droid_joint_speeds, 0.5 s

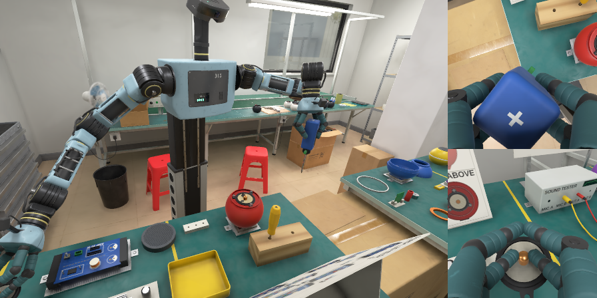R joints -34 45 30 81 12 -9 135, 395 -713 124, 75 -53 -39, -57 -82 1, 0, tips 19 -5 130, 19 8 131, -19 14 131, -19 -12 132. L joints 69 53 -54 114 77 -98 113, 488 197 332, 26 -11 -96, -50 -86 -3, 30, tips 19 21 129, 19 -24 130, -19 -15 129, -19 12 127. Torso joints 914. Base. Camera 897 -499 614, -72 54 -43, 58 81 4

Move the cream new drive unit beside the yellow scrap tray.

[-0.53, 0.20, -0.09, 0.41, -0.05, 0.50, 0.04, 1.00, 0.000, 0.000, 0.000, 0.000, 0.000, 0.000, 0.000, 0.000, 0.000, 0.000, 0.000, 0.000, 0.00, 0.00, 0.00, 0.00, 0.00, 0.00, 0.00, 0.87, 0.000, 0.000, 0.000, 0.000, 0.000, 0.000, 0.000, 0.000, 0.000, 0.000, 0.000, 0.000, 0.001, 0.000, 0.000, 0.000]
